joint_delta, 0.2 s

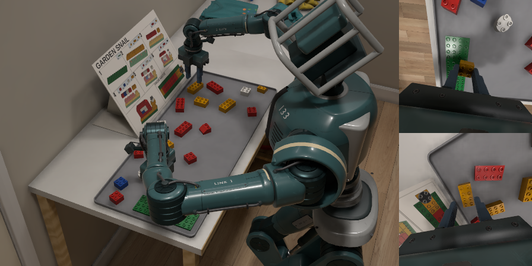R joints 84 62 -97 63 -87 78 -66, 505 -504 61, -1 1 -100, -93 38 1, 42. L joints 87 28 -99 97 86 -81 53, 452 89 73, 0 2 -100, -30 -95 -2, 30. Torso joints 357. Base. Camera 73 1073 1188, 19 -73 -65, -97 -25 -1

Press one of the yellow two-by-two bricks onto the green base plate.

L487496506415498506486489 B500500500
